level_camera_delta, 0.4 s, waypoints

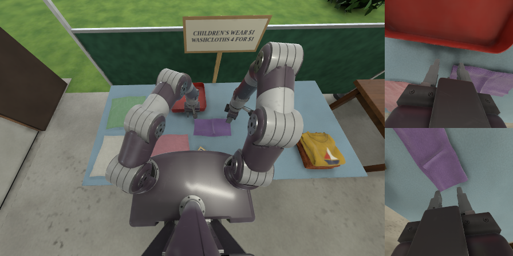R 226 713 398, 0 100 1, 32 -1 95, 39. L -3 793 468, 0 100 0, 100 0 1, 45. Base. Camera 841, 0 91 42, 100 0 0

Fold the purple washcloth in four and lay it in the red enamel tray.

R496503492501507500500 L505492499500524499500 B500500500
